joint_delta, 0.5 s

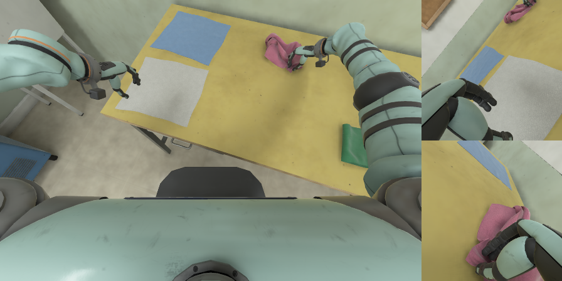R joints 66 46 -52 27 128 -63 -46, 662 -379 813, 2 2 -100, 78 63 3, 13, tips 12 24 105, 18 48 106, 4 51 105. L joints 65 95 -64 135 79 -54 59, 426 253 952, 0 0 -100, -91 42 0, 44, tips 13 -11 104, 18 -67 105, 4 -67 105. Torso joints 229. Base. Head 0 63. Camera 125 1 1324, 32 0 -95, 0 -100 0

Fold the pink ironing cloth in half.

R509483505465504494482487t500511500i500491498m500491500 L501499500500501499500499t500500500i500500500m500500500 B500500500 E500499
